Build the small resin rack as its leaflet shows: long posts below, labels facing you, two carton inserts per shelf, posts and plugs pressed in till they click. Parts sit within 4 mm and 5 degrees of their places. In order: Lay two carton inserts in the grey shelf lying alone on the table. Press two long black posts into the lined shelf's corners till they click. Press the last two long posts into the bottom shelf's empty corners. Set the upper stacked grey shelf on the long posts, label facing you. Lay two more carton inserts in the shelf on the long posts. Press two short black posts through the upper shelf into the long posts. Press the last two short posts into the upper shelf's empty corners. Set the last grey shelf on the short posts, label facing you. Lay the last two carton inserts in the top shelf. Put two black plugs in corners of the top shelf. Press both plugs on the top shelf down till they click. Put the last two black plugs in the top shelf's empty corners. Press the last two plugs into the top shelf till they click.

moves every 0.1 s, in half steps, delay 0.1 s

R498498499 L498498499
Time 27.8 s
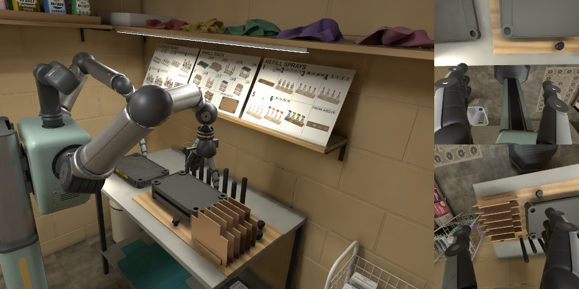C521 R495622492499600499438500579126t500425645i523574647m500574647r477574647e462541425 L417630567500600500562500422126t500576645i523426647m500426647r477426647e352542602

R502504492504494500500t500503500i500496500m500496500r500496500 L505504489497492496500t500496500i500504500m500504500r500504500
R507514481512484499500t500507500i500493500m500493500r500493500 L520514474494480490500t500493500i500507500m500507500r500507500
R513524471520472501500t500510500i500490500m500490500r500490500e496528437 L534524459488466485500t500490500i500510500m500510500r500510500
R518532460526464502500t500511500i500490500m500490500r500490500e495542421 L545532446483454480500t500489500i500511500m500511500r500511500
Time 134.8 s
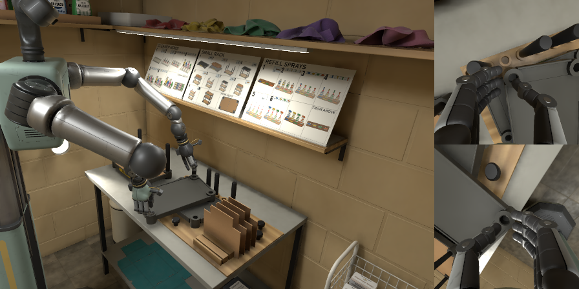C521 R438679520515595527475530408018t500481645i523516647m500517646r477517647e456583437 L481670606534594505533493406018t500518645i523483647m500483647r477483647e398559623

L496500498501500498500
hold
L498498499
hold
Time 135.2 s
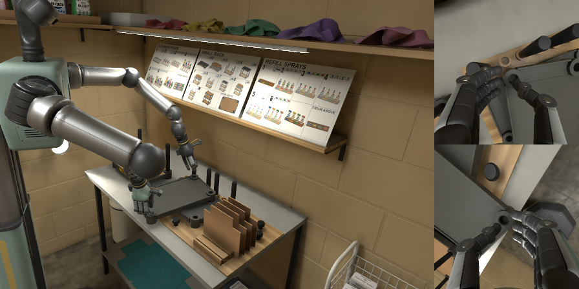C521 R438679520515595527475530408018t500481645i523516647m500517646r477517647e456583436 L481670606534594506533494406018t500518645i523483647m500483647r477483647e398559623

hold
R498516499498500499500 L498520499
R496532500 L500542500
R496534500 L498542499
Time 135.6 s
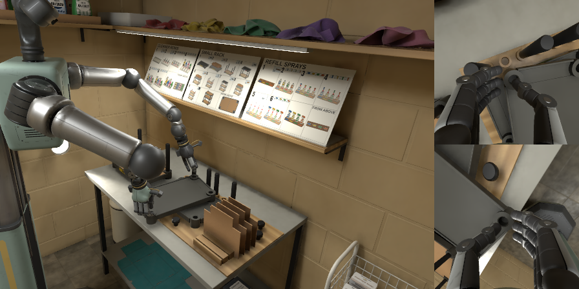C521 R438682520516595526475529408018t500481645i523516647m500517646r477517647e456583437 L481673606534594506533494406018t500518645i523483647m500483647r477483647e398560622

R496528498 L499528497498500499500
R498522499 L499522497
R498520499 L496520498
hold
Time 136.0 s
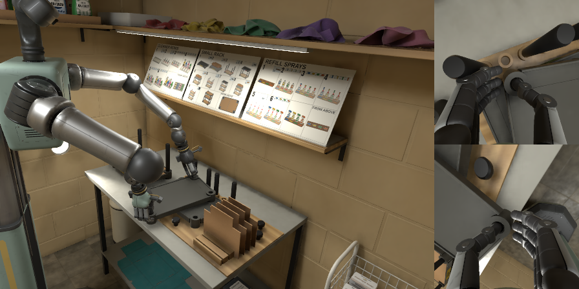C521 R438688520516595526475529408018t500482645i523516647m500517646r477517647e455587437 L481680606534594505533493406018t500518645i523483647m500483647r477483647e399565620

R498502499 L498502499
hold
hold
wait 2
L496496500
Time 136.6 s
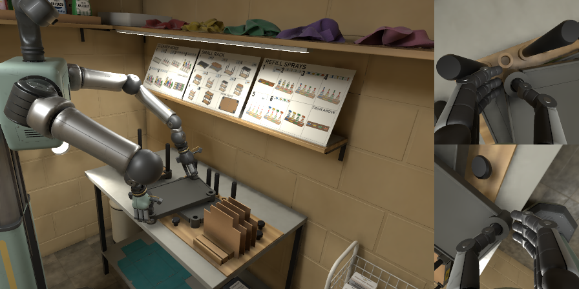C521 R438689520516595526475529408018t500482645i523516647m500517646r477517647e454588437 L481681606534594505533493406017t500518645i523483647m500483647r477483647e399566619

hold
hold
hold
Rt500503500i500497500m500497500r500496499 Lt500497500i500504500m500503500r500503500
Rt500505500i500495500m500496500r500494499 Lt500495500i500505500m500505500r500505500
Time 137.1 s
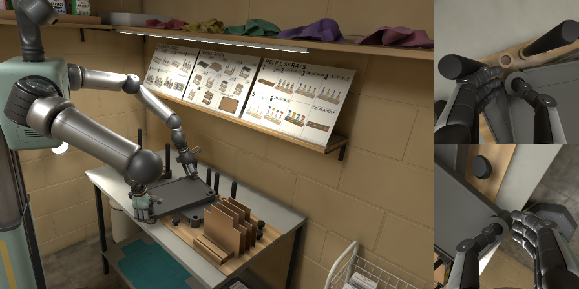C521 R438689520516595526475529408018t500482645i523516647m500517646r477517647e454588437 L481681606534594505533493406017t500518645i523484647m500483647r477483647e399566620

Rm500496500r500494500 Li500505500m500505500
Rt500505500i500495500m500495500r500495500 Lt500501500i500506500m500505500r500505500
Rt500499500i500495500m500495500r500496500 Li500506500m500505500r500505500
Rt500499500i500495500r500495500 Lt500502500i500506500m500505500r500505500
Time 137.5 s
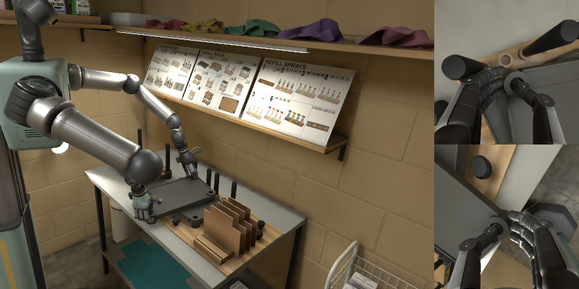C521 R438689520516595526475529408010t500485645i523511647m500513647r477511647e454588437 L481681606534594505533493406010t500516645i523490647m500488647r477489647e399566620

Ri500495500m500501500r500495500 Li500506500m500500499r500505500
Ri500495500r500495500 Lr500505500
Rt500507498i500498499m500496499r500498499 Lt500489496i500505498m500507498r500505498
Rt500519492i500493496m500489496r500493496 Lt500479490i500509495m500512496r500510495
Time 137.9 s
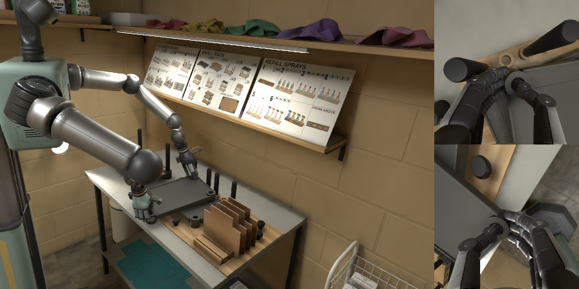C521 R438689520516595526475529408012t500484645i523506647m500513647r477506647e454588437 L481681606534594505533493406011t500518645i523496647m500489646r477492647e399566620

Rt500528485i500488493m500483493r500488493 Lt500474486i500511493m500515494r500512493
Rt500528484i500488494m500481492r500488494 Lt500473485i500510494m500516493r500514492
R498488499i500491496m500480492 L498486499i500507496m500517492r500515492
R497468501i500493497m500480491 L499468497
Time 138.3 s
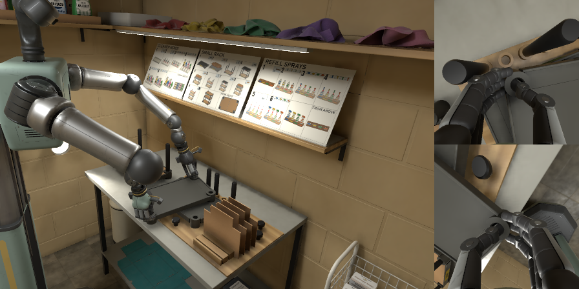C521 R438689520515595525475529408006t500488644i523500644m500512647r477503645e454588438 L481681606534594505533493406006t500514644i523501643m500491646r477493646e399566620

R498454504 L501454498
R497450501e512470504 L499450497m500518492
R498448499 L496450498
R497452501 L496452498
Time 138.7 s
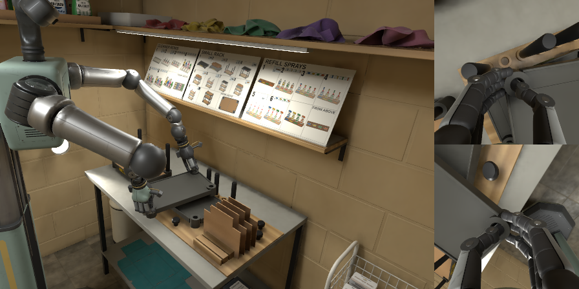C521 R438679520515595525475529407006t500489644i523501644m500513647r477503645e456583438 L481672606535594505533493406005t500514644i523501643m500491646r477493646e398561622

R497454501 L498452499
R499452502 L499452497
R498452499 L496452498i500505498
R498452499 L498452499
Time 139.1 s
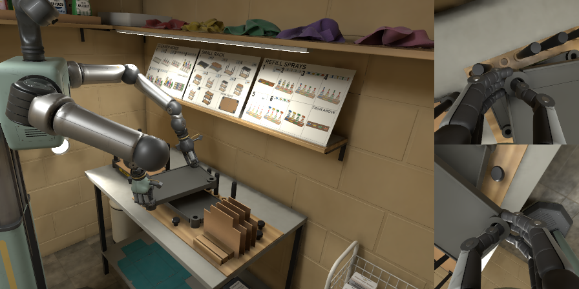C521 R438670520515596525475529407006t500489644i523501644m500513647r477503645e458578439 L481662606535594505533493406005t500514644i523501643m500491646r477493646e396555624

R497452501 L499452497
R497452501 L498452499
R498452499 L498452499
R498452499m500479491 L496452498
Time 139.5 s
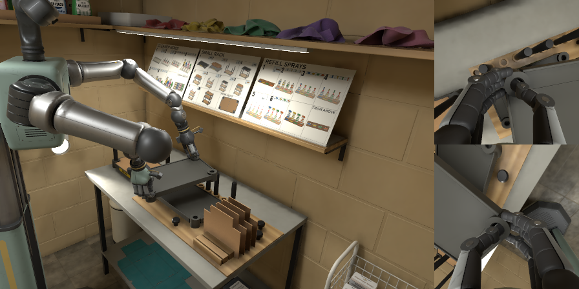C521 R438659521515595525475529408006t500489644i523501644m500513647r477503645e460572440 L481652606535594505533493406005t500514644i523501644m500491646r477493646e395549626

R503450499500498500500 L494452504497496501500
R513448502499492502500 L487454513496490503500m500519491r500516492
R530448502496482503500 L474464525495480502500
R549448505495472502500 L459474537494470504500
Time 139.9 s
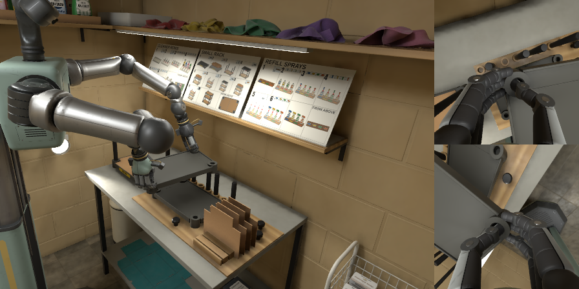C521 R440649521513596525479527406006t500489644i523501644m500513647r477503645e461565440 L479642608533594506537492408005t500514644i523501644m500491646r477493646e392543628

R561452508494466504500e501458485 L450484542491464504500
R566456511494464504500e502460492 L452484538490464502500
R572460514495462502500i500494497m500478490e502468501 L450482533493462501500
R571466515497464501500e503474508 L449480526495462502500
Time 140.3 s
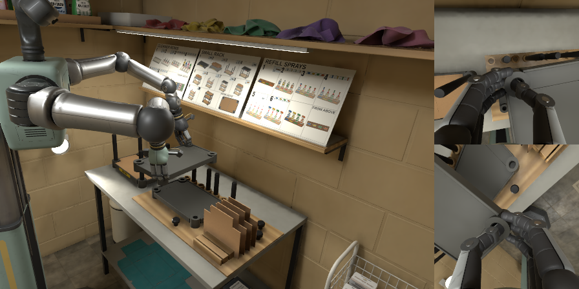C521 R454639523505598522504522402006t500489644i523500644m500513647r477503645e462556437 L469639617530595508560488421005t500514644i523501644m500491646r477493646e384542634

R571470515500464500500e505476512 L448478519497462501500i500504498m500519490
R566474515503462499500e502466519 L443478511500462500500e487496507
R558480514503466499500e502462523 L448476505500466500500e477488511
R546484512503474499500e500474527 L453484499498472499500
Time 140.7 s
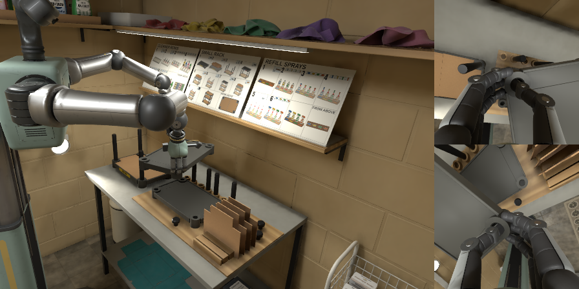C521 R470634527498598521531521407006t500489644i523501644m500512647r477503645e462549440 L458634622526595515580488441005t500514644i523501644m500491646r477493646e377540638

R528488507503484499500e500488518 L469490500500480500500
R511492501501492498500e501500507 L485494499
R502498496e501502503
hold
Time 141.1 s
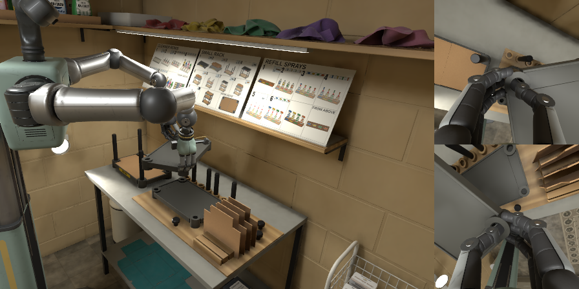C521 R475632529496598521542521411006t500488644i523500644m500512647r477503645e463545443 L452633622524595518586488450005t500514644i523501644m500491646r477493646e373539639

hold
Li500503499m500520490 B500500503
B500500510
B501499521
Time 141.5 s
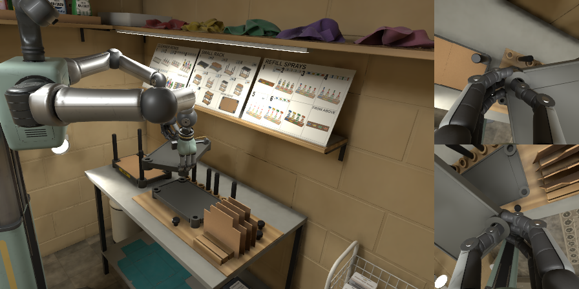C521 R475632530496598521542521412006t500488644i523500644m500512647r477503645e463545444 L452633622524595518586488451005t500514644i523501644m500491646r477493646e373539639

B501498532
B501497543
B502497551
B502497559
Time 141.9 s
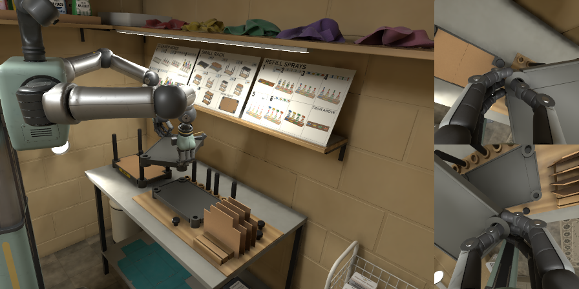C521 R472632543494598521551521417006t500488644i523500644m500512647r477503645e468545455 L439633633522595521591488461005t500514644i523501644m500491646r477493646e361539641

Ri500495498m500477489r500490495 B502496567
B503496571
B503496574
B503496577
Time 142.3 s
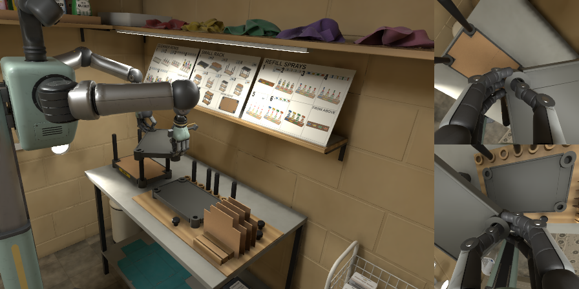C521 R462632569490598519567521429006t500488644i523501644m500512647r477503645e476545480 L411633650517595525597488480005t500514644i523501644m500491646r477493646e334539642

L498498499 B503496578
B503496576
B502496574
B502496568
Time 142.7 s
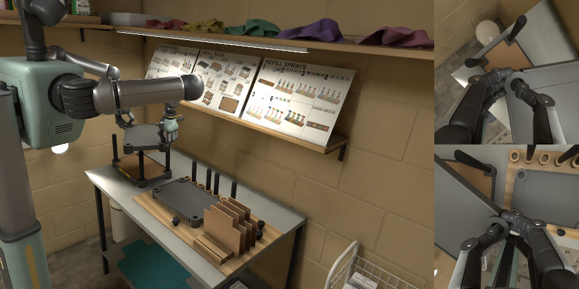C521 R444632595486598516582521447006t500488644i523501644m500512647r477503645e479545512 L376633661511595528599488504005t500514644i523501644m500491646r477493646e303539635

B502496563
B502497555
B502497546
Lt500475487i500502499m500521489 B501498537
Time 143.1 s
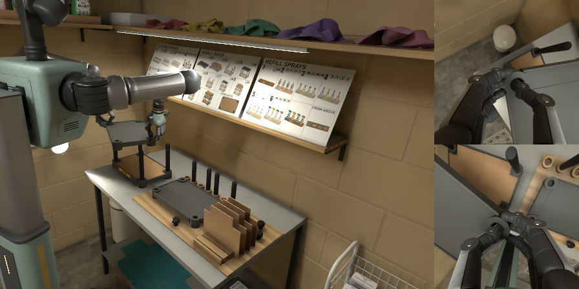C521 R427632611483598513590521463006t500488644i523501644m500512647r477503645e476545537 L347633664505595530597488522005t500514644i523501644m500491646r477493646e279539625

B501498526
R504498493 B501499515
hold
hold
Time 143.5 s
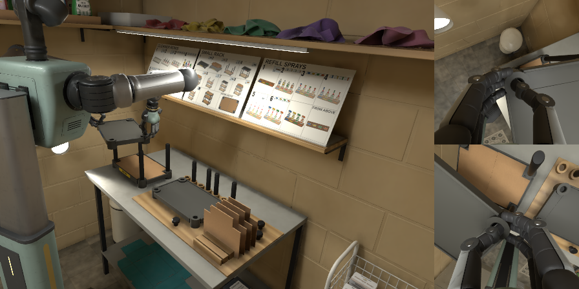C521 R419632616482598512593520469006t500488644i523501644m500512647r477503645e473545548 L336633664503595530595488528005t500514644i523501644m500491646r477493646e270539619

hold
hold
hold
R517500515500494500500 L508500497500494500500
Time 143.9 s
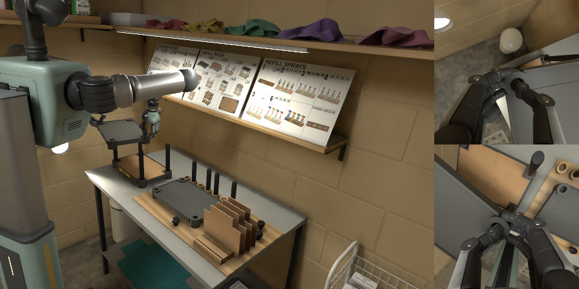C521 R420632616482598512593521469006t500488644i523501644m500512647r477503645e473545548 L337633664503595530595488528005t500514644i523501644m500491646r477493646e270539619

R537504537500488500500 L520506496500488500500
R555510555502482501500m500476488r500491495 L531510500500482500500
R567512567502478501500 L538512501501476498500
R569510568502478501500 L543510499501476498500
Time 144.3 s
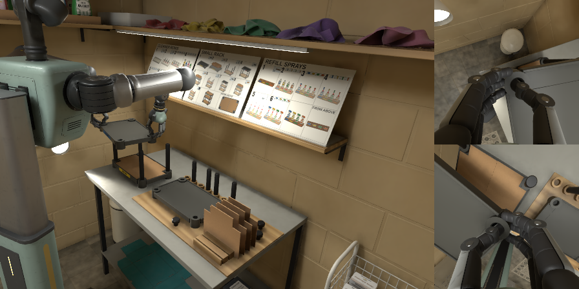C521 R429634626481598510596520480006t500489644i523501644m500512647r477503645e470545551 L341635664500595530592488538005t500514644i523501644m500491646r477493646e275540621

R564506564502480501500 L543506499501480498500
R559498548502486501500 L544500502501486498500
R546494525 L542496506501492498500
R529494508 L528494503
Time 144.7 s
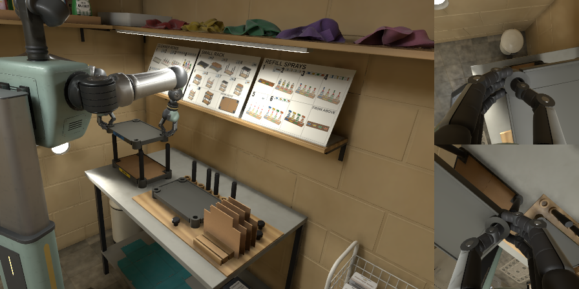C521 R443636639480598507597521492006t500489644i523501644m500512647r477503645e461545560 L351637665497595530586488549005t500514644i523501644m500491646r477493646e287541624

L510494498i500501500m500522488
hold
R497496496500500500500
R497496496
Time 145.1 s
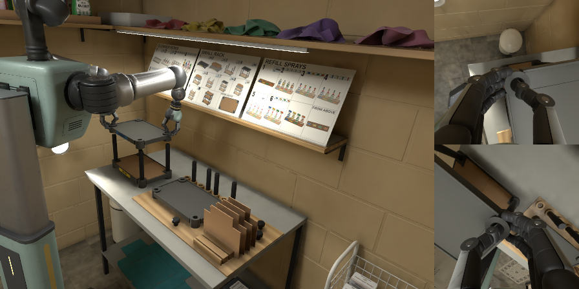C521 R445636640480598508598520492006t500489644i523501644m500512647r477503645e460545561 L354636666497595530586488550005t500514644i523501644m500491646r477493646e291541624

R500498496 L499500497
R504506493 L505506494
R508516488 L509510491
R505518489 L509514491
